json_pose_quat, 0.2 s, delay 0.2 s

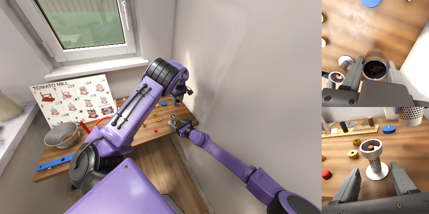R 496 287 36, 20 90 -38, 98 -22 0, 60. L 610 366 111, 0 0 -100, 95 -30 0, 47. Head 43 44. Camera 110 57 624, 52 49 -70, 69 -73 0
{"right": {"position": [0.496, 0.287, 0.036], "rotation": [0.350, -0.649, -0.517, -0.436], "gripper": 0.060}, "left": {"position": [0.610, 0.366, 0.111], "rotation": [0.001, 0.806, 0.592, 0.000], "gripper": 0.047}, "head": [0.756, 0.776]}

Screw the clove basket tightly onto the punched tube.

{"right": {"position": [0.496, 0.286, 0.036]}, "left": {"position": [0.552, 0.340, 0.125], "rotation": [-0.003, 0.530, 0.848, -0.002], "gripper": 0.038}, "head": [0.755, 0.777]}
